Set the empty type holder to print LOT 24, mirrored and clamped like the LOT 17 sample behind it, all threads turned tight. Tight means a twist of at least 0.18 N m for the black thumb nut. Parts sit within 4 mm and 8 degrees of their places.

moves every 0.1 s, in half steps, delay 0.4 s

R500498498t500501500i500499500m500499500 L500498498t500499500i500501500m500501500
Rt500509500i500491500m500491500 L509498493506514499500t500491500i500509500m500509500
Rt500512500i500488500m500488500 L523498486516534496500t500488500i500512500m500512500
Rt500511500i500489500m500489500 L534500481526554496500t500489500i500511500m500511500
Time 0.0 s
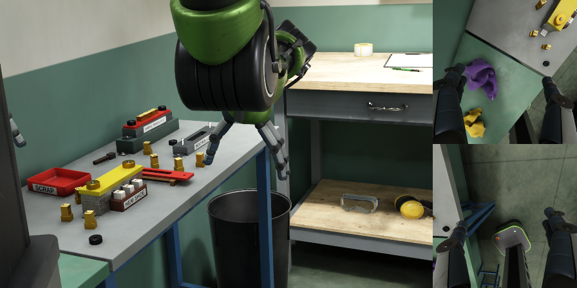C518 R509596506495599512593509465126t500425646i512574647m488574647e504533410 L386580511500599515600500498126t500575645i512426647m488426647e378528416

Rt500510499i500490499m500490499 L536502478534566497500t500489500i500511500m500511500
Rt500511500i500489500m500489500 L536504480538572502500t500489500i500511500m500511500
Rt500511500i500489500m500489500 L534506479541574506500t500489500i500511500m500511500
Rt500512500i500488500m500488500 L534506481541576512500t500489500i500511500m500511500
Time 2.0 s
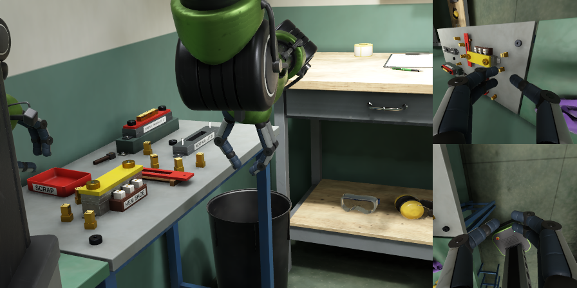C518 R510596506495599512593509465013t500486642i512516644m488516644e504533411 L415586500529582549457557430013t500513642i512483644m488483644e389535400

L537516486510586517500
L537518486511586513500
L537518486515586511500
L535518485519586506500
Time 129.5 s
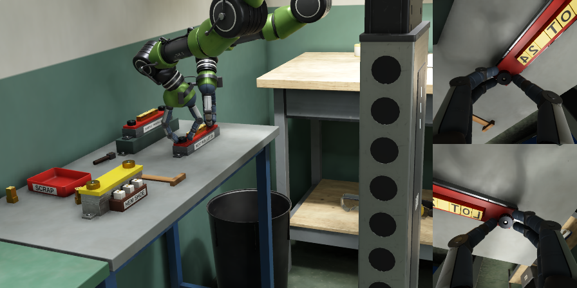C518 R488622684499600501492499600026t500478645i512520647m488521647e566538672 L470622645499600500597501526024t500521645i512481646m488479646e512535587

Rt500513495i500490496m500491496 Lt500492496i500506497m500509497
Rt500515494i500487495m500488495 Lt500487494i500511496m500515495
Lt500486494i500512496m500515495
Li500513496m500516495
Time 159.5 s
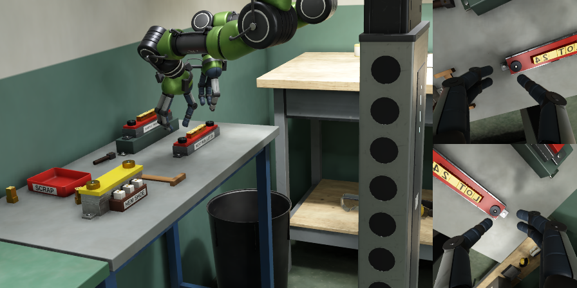C518 R489608691484598506470489595043t500469646i512529647m488529647e570539671 L466609637486599508574505567043t500531646i512471646m488471647e528540572

R509494513 L457482410518472518500
L475492450
hold
hold
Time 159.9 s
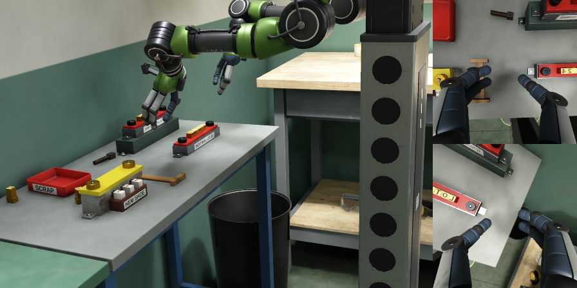C518 R498599705459589518495478597046t500468646i512531647m488531647e589540662 L456601614464592518550502586045t500532646i512469646m488469647e547539562

hold
hold
hold
L502500500
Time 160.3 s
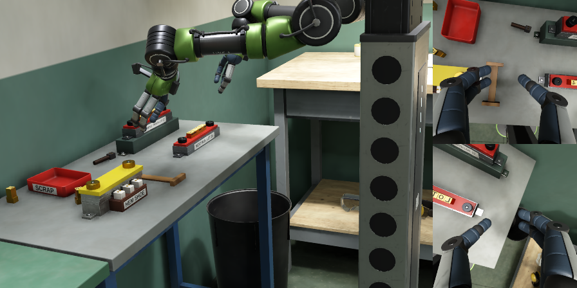C518 R498599706458588520497477597046t500468646i512531647m488531647e590539660 L452599606457588520542500591045t500532646i512469646m488469647e552538563

R500502500
hold
hold
hold
hold
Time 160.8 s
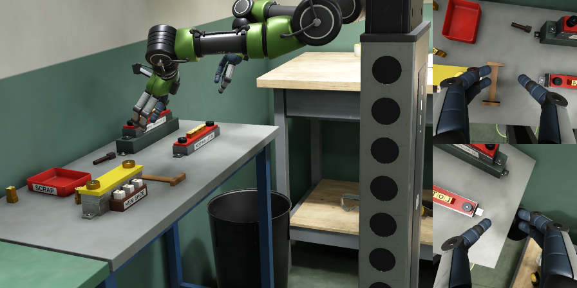C518 R499599706458588520497477597046t500468646i512531647m488531647e590539660 L452599606457588520542500591045t500532646i512469646m488469647e552538563

hold
hold
hold
hold
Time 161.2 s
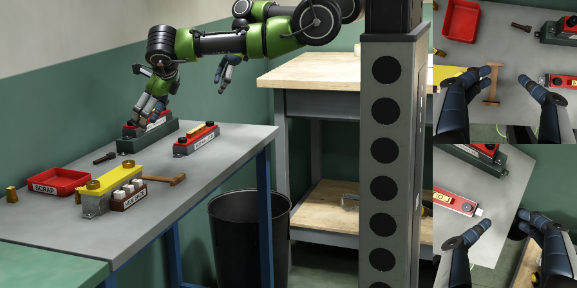C518 R498599706458588520497477597046t500468646i512531647m488531647e590539660 L452599606457588520542500591045t500532646i512469646m488469647e552538563

hold
hold
hold
hold
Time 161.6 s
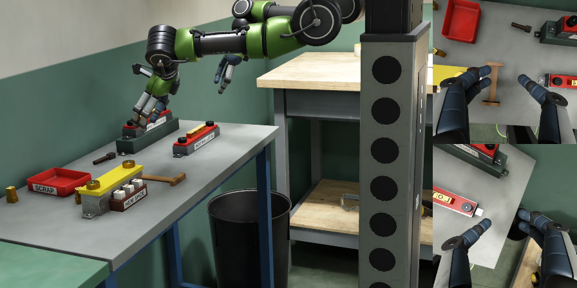C518 R498599706458588520497477597046t500468646i512531647m488531647e590539660 L452599606457588520542500591045t500532646i512469646m488469647e552538563

hold
hold
hold
hold
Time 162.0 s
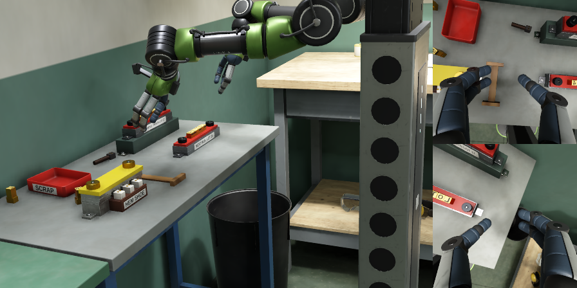C518 R498599706458588520497477597046t500468646i512531647m488531647e590539660 L452599606457588520542500591045t500532646i512469646m488469647e552538563

done
